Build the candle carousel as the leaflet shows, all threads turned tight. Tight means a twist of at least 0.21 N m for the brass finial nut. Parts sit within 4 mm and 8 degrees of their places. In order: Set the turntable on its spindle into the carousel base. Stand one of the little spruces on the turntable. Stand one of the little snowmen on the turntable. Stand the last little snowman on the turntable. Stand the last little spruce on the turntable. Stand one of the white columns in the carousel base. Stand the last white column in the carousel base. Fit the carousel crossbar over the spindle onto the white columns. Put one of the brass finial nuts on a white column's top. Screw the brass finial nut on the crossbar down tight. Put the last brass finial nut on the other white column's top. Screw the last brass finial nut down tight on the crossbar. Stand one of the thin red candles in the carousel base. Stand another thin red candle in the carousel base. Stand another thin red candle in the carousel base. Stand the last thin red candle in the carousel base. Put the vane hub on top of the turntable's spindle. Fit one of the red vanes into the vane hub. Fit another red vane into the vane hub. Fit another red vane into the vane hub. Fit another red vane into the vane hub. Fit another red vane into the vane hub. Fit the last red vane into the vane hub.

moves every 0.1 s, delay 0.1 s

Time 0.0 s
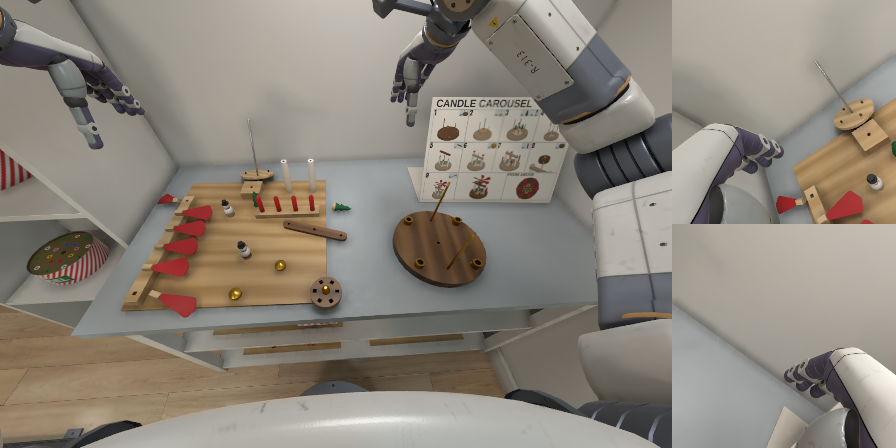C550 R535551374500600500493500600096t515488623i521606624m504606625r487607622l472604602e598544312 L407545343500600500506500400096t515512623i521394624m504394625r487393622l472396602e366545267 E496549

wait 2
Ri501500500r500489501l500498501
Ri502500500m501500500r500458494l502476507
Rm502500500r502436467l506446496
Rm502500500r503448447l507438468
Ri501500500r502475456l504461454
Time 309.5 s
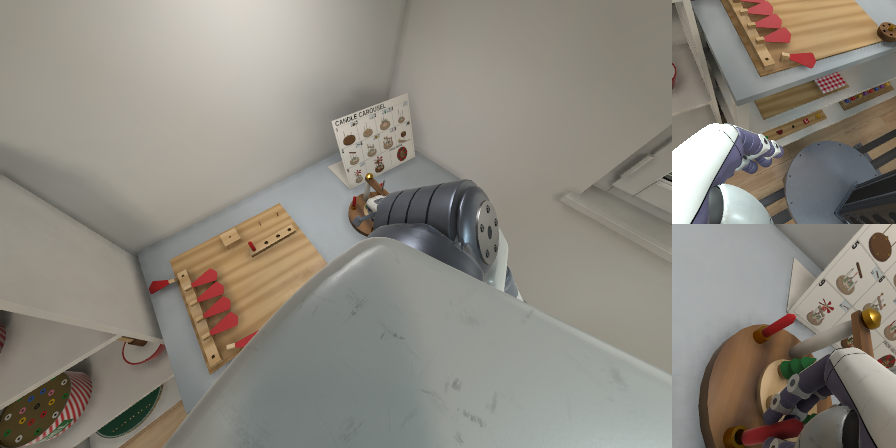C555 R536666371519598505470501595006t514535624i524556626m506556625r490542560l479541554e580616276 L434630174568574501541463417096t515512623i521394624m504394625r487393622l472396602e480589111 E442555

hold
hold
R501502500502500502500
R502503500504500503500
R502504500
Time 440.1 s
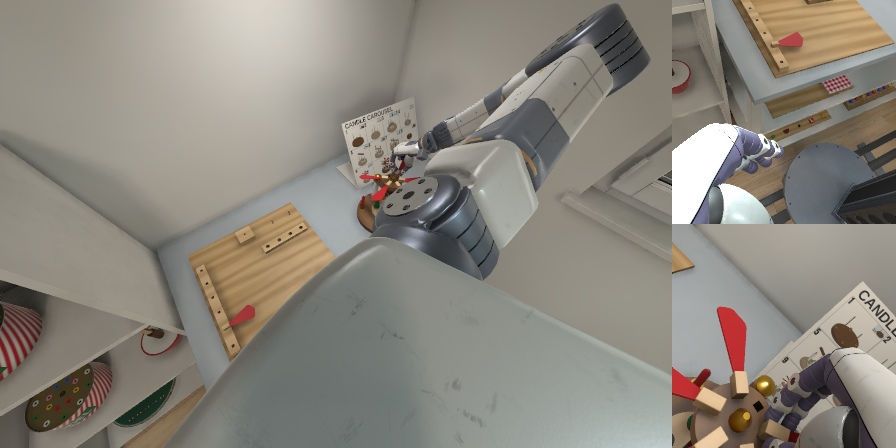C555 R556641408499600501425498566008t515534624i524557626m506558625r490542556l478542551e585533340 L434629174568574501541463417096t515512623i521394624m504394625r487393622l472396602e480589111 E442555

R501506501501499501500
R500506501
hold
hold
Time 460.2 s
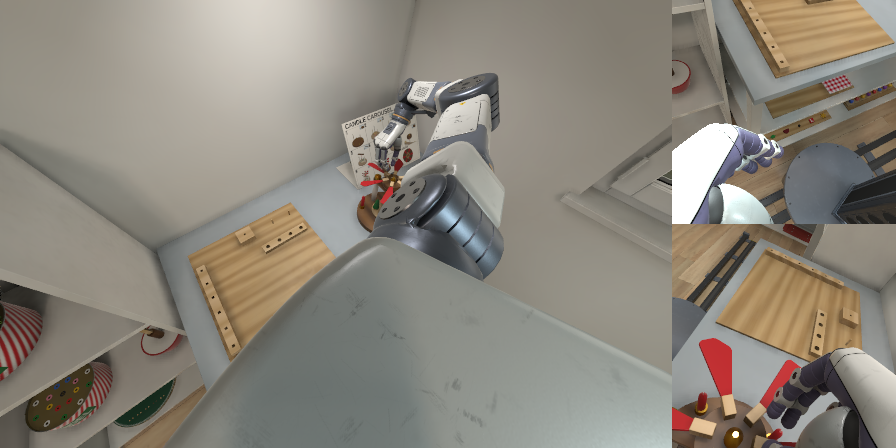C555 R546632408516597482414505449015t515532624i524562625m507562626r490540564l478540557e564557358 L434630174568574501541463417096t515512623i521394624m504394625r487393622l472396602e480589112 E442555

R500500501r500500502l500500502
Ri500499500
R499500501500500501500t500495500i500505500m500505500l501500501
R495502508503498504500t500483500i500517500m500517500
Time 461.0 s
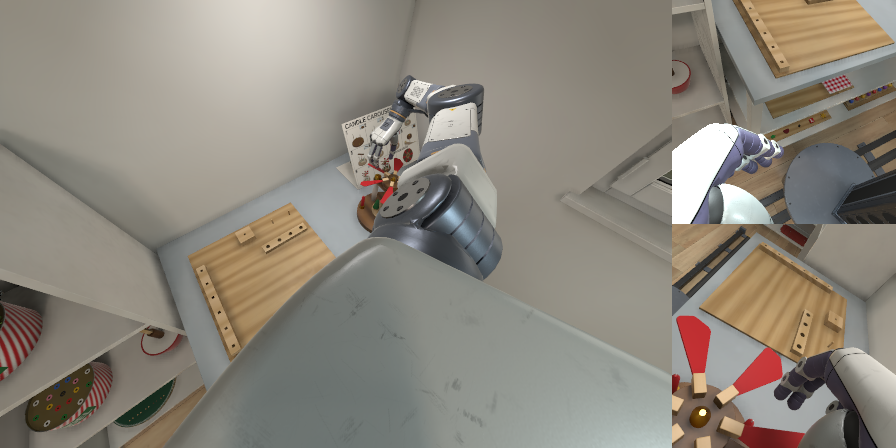C555 R541634416506600493417501444057t515511624i524583626m507583626r490540566l479540559e559562359 L434630174568574501541463417096t515512623i521394624m504394625r487393622l472396602e480589111 E442555

R494519510
R499519503502500500500
R499514500501501499500e471513504
R503507499500503499500e477509503
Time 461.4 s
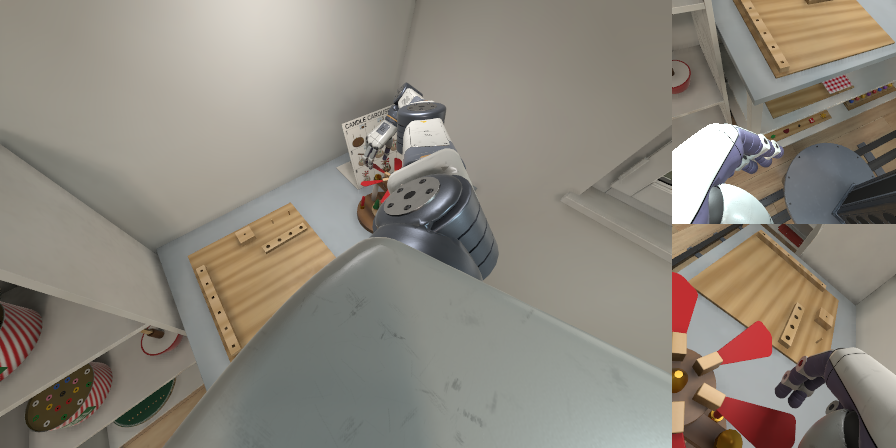C555 R538641420499600500419499442060t515509624i524584625m507584626r490540566l479540559e545571362 L434630174568574501541463417096t515512623i521394624m504394625r487393622l472396602e480589111 E442555

R501502500500504500500e489505502
R505502502500505500500e514499498
R504501502500506500500e526497497
R505499503500506500500e522496496
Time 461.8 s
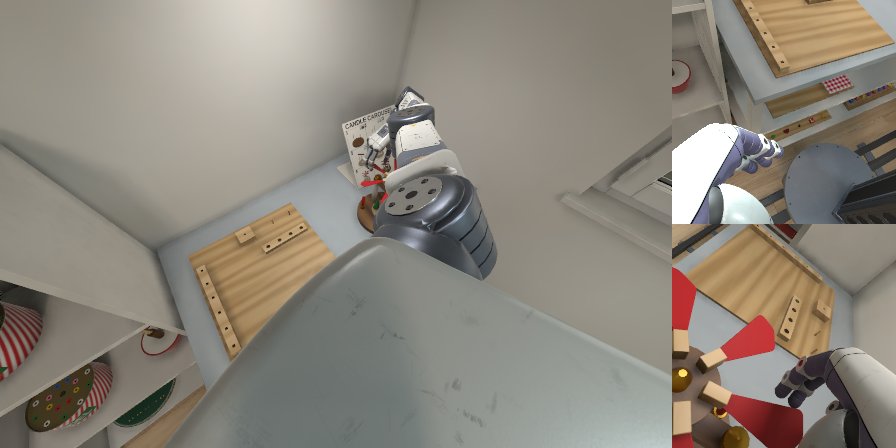C555 R539642420499600499415499448060t515509624i524584625m507584626r490540566l479540559e544573362 L434630174568574501541463417096t515512623i521394624m504394625r487393622l472396602e480589111 E442555

R504497504501506500500
R504499503500506500500
R503500503500506500500
R503501502500505500500
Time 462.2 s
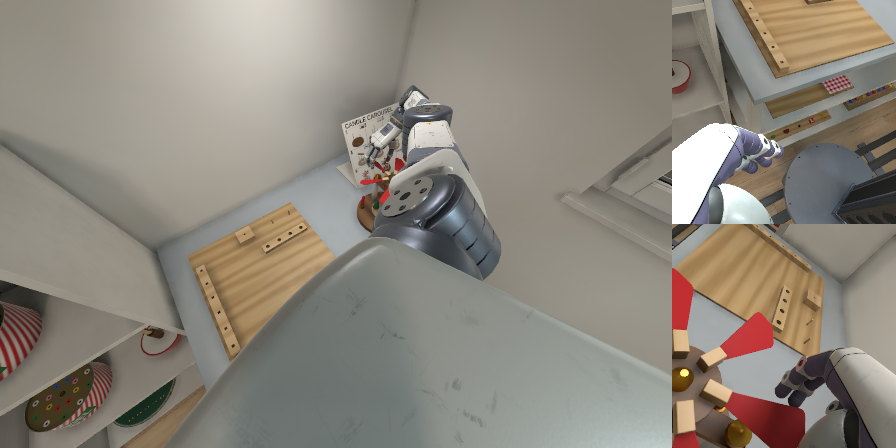C555 R541642422499600500411499454060t515509624i524584625m507584626r490540566l479540559e548572361 L434629174568574501541463417096t515512623i521394624m504394625r487393622l472396602e480589111 E442555

R504501502500505500500e497502500
hold
hold
R500500501
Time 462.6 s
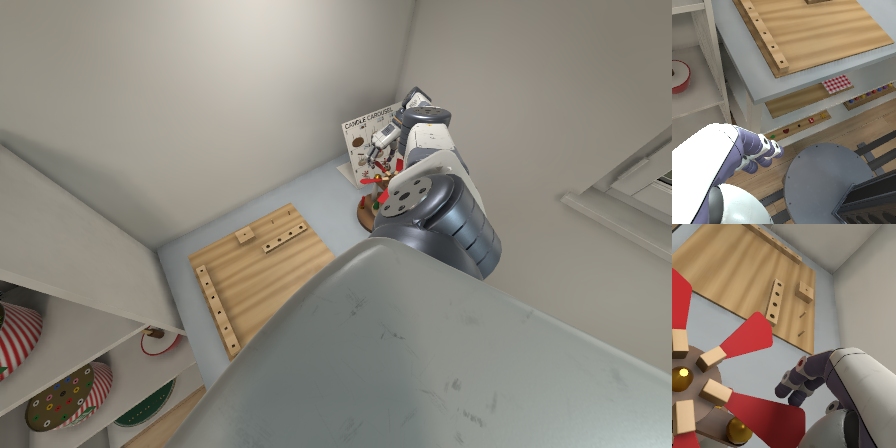C555 R542642422499600500409499459060t515509624i524584625m507584626r490540566l479540559e547573361 L434630174568574501541463417096t515512623i521394624m504394625r487393622l472396602e480589111 E442555

R500499501
R499496500500498500500e505498499
R498492499500496500500e512495498
R498487499500496500500e519490497
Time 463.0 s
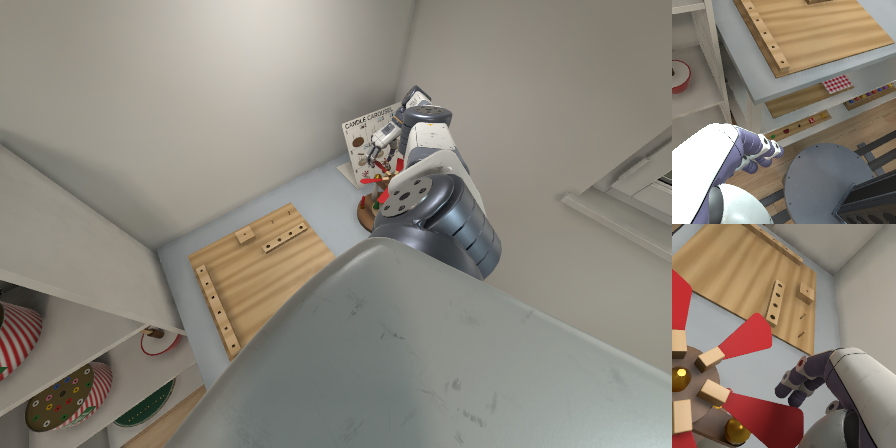C555 R542641422499600500409499458060t515509624i524584625m507584626r490540566l479540559e547572361 L434629174568574501541463417096t515512623i521394624m504394625r487393622l472396602e480588111 E442555

R499483499e521487496
R500481499
R499482500
R500489500
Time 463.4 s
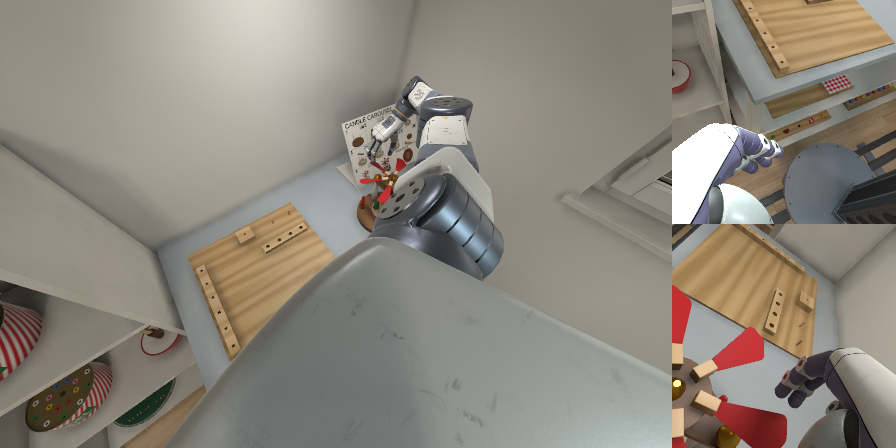C555 R541634422499600500411499455060t515509624i524584625m507584626r490540566l479540559e555568360 L434629174568574501541463417096t515512623i521394624m504394625r487393622l472396602e480589111 E442555

hold
hold
hold
hold
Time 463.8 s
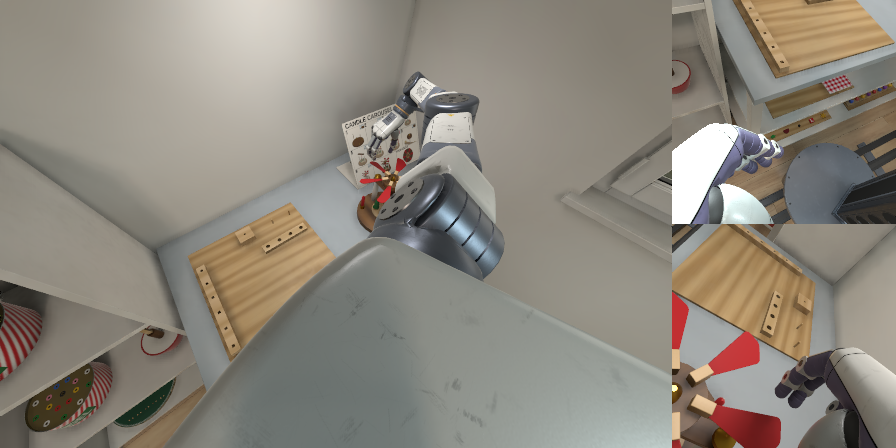C555 R541632422499600500411499455060t515509624i524584625m507584626r490540566l479540559e557566360 L434629174568574501541463417096t515512623i521394624m504394625r487393622l472396602e480589111 E442555

R500487500
R500473500
R500460500
R500455499
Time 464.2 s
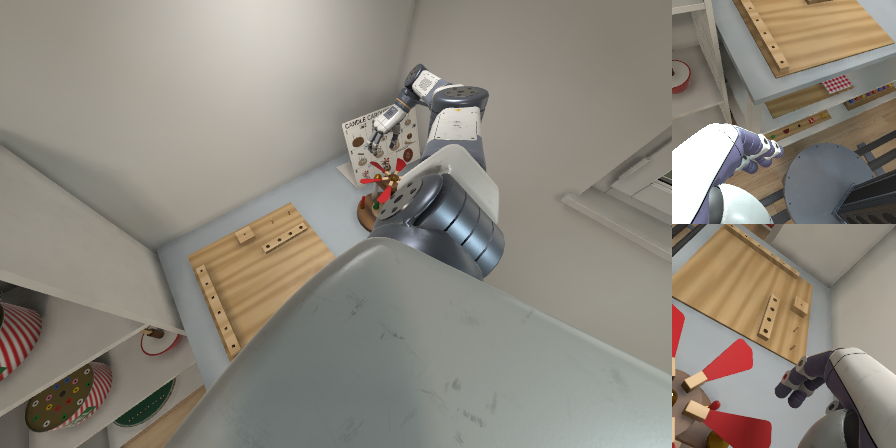C555 R541625422499600500411499455060t515509624i524584625m507584626r490540566l479540559e559562359 L434629174568574501541463417096t515512623i521394624m504394625r487393622l472396602e480589111 E442555

R500459499
R500470500
R500484500
R500495500
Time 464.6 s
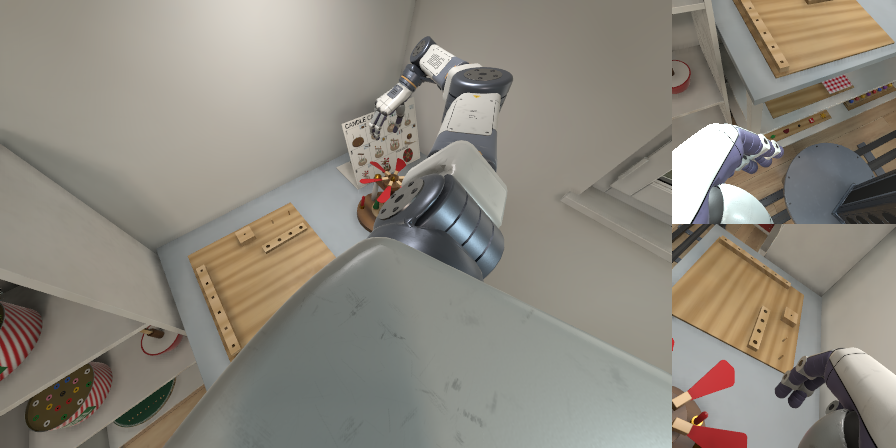C555 R541610422499600500411499455060t515509624i524584625m507584626r490540566l479540559e564554358 L434629174568574501541463417096t515512623i521394624m504394625r487393622l472396602e480589112 E442555

hold
hold
hold
hold
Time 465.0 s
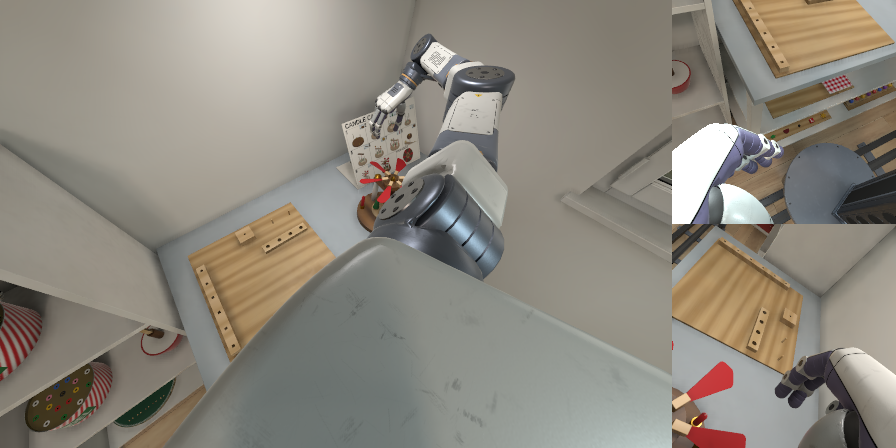C555 R541610422499600500411499455060t515509624i524584625m507584626r490540566l479540559e564554357 L434629174568574501541463417096t515512623i521394624m504394625r487393622l472396602e480589111 E442555

hold
hold
hold
hold
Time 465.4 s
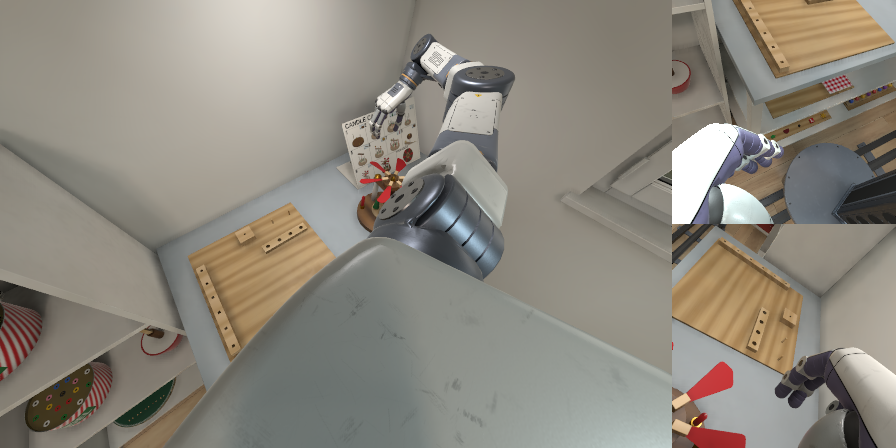C555 R541610422499600500411499455060t515509624i524584625m507584626r490540566l479540559e564554357 L434629174568574501541463417096t515512623i521394624m504394625r487393622l472396602e480589111 E442555

done
